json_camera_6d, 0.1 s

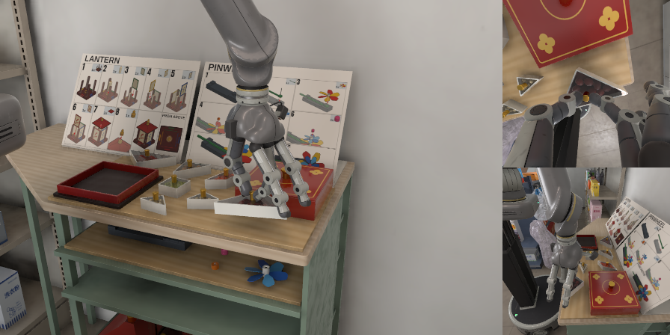R 3 41 915, 0 93 38, 73 26 -63, 9, tips 0 -18 176, 30 105 171, 0 14 178, -30 105 171. Camera 480, 0 -93 -37
{"arm": {"position": [0.003, 0.041, 0.915], "rotation": [0.684, -0.277, 0.675, 0.730, 0.255, -0.634], "gripper": 0.009, "thumb": [0.000, -0.018, 0.176], "index": [0.030, 0.105, 0.171], "middle": [0.000, 0.014, 0.178], "ring": [-0.030, 0.105, 0.171]}}

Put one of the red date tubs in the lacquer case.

{"arm": {"position": [-0.028, 0.015, 0.919], "rotation": [0.684, -0.270, 0.678, 0.730, 0.264, -0.631], "gripper": 0.000, "thumb": [0.000, -0.011, 0.173], "index": [0.030, 0.097, 0.175], "middle": [0.000, 0.005, 0.174], "ring": [-0.030, 0.097, 0.175]}}
